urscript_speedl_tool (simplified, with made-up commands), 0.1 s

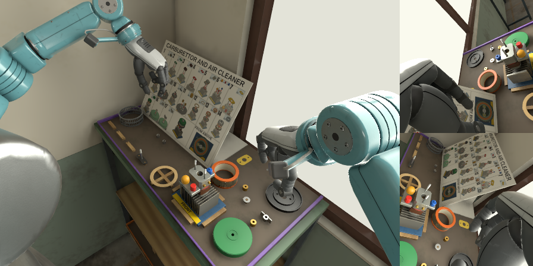R 142 355 308, 0 100 0, -20 0 98, 29, tips 16 17 107, 16 77 108, 6 44 74. L -112 354 595, 1 100 1, -95 0 32, 12, tips 15 -28 124, 15 -66 126, 6 -44 74. Base. Camera 620, 2 64 77, 100 -4 0

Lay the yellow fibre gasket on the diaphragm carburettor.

right: speedl(in_tool([0.000, 0.000, 0.000, 0.00, 0.00, 0.00]), a=5)
right: rq_move(178)
right: set_thumb([0.000, 0.000, 0.000])
right: set_index([0.000, 0.000, 0.000])
right: set_middle([0.000, 0.000, 0.000])
left: speedl(in_tool([0.000, 0.000, 0.000, 0.00, 0.00, 0.00]), a=5)
left: rq_move(222)
left: set_thumb([0.000, 0.000, 0.000])
left: set_index([0.000, 0.000, 0.000])
left: set_middle([0.000, 0.000, 0.000])
set_base([0.105, -0.006, 0.35])
